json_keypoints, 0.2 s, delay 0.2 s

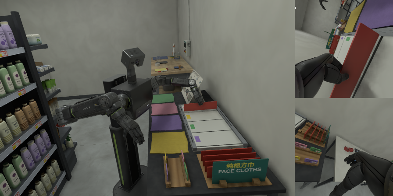R 358 -440 317, 0 0 -100, 100 0 0, 81, tips 13 -10 103, 18 89 104, 3 90 105, -11 90 102, -24 88 86. L 379 494 92, 43 4 -90, -32 94 -11, 0, tips 13 -36 104, 14 -50 107, 2 -49 106, -10 -59 103, -23 -65 91. Base. Camera 820 -987 782, -52 77 -37, 85 52 -10
{"right": {"points": [358.2, -440.3, 437.2, 307.6, -440.3, 317.3, 408.2, -440.3, 317.1], "thumb": [12.5, -10.3, 103.3], "index": [17.8, 89.0, 104.3], "middle": [3.3, 89.6, 105.3], "ring": [-10.6, 89.9, 102.2], "little": [-23.7, 87.8, 85.8]}, "left": {"points": [327.7, 489.6, 200.8, 375.6, 503.4, 91.1, 382.0, 484.3, 93.4], "thumb": [13.0, -36.5, 103.7], "index": [14.3, -49.7, 106.6], "middle": [2.2, -49.1, 106.3], "ring": [-10.4, -59.0, 103.3], "little": [-23.3, -65.2, 91.5]}, "base": [0.0, 0.0, 0.000]}

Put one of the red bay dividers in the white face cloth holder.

{"right": {"points": [357.9, -440.5, 437.2, 307.4, -440.5, 317.3, 408.0, -440.4, 317.2]}, "left": {"points": [327.7, 490.0, 190.4, 375.7, 503.2, 80.8, 381.9, 484.3, 83.0], "thumb": [15.6, -53.9, 95.4], "index": [15.9, -36.6, 102.3], "middle": [2.7, -45.4, 104.7], "little": [-23.5, -64.6, 91.5]}, "base": [-0.1, -0.2, 0.000]}
